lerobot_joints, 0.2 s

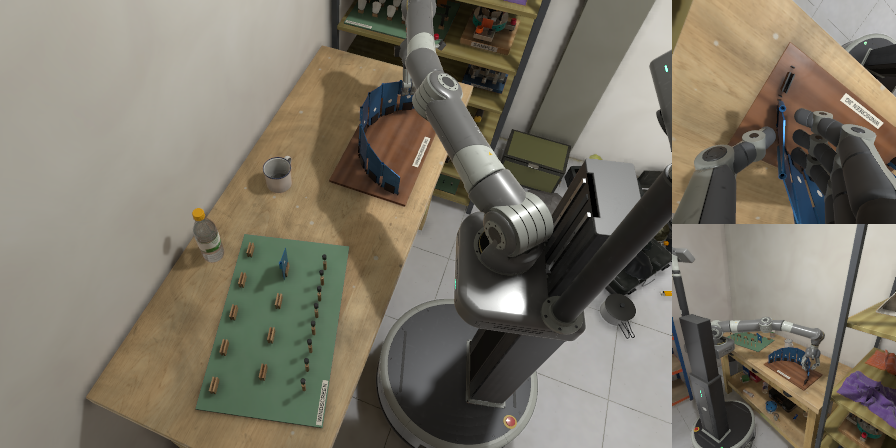R joints 53 81 -69 34 29 112 132, 323 -692 126, -4 9 -100, -29 95 10, 22, tips 0 -24 176, 30 22 178, 0 22 178, -30 22 178. Torso joints 860. Base. Camera 361 697 1338, 9 -55 -83, -99 -15 0
{"j1.pos": 52.9, "j2.pos": 80.8, "j3.pos": -69.0, "j4.pos": 34.5, "j5.pos": 29.4, "j6.pos": 111.6, "j7.pos": 131.7, "grip.pos": 15, "thumb_x.pos": 0.0, "thumb_y.pos": -23.7, "thumb_z.pos": 175.9, "index_x.pos": 30.3, "index_y.pos": 22.0, "index_z.pos": 178.0, "middle_x.pos": 0.0, "middle_y.pos": 22.1, "middle_z.pos": 177.9, "ring_x.pos": -30.3, "ring_y.pos": 21.9, "ring_z.pos": 178.3, "t1.pos": 859.8, "forward.pos": 0.0, "left.pos": 0.0, "turn_left.pos": 0.0}

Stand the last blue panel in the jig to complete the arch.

{"j1.pos": 53.0, "j2.pos": 80.8, "j3.pos": -69.0, "j4.pos": 34.3, "j5.pos": 29.4, "j6.pos": 111.7, "j7.pos": 131.7, "grip.pos": 15, "thumb_x.pos": 0.0, "thumb_y.pos": -24.2, "thumb_z.pos": 176.1, "index_x.pos": 30.3, "index_y.pos": 22.2, "index_z.pos": 177.9, "middle_x.pos": 0.0, "middle_y.pos": 22.3, "middle_z.pos": 177.8, "ring_x.pos": -30.3, "ring_y.pos": 22.1, "ring_z.pos": 178.2, "t1.pos": 859.8, "forward.pos": 0.1, "left.pos": 0.0, "turn_left.pos": 0.0}
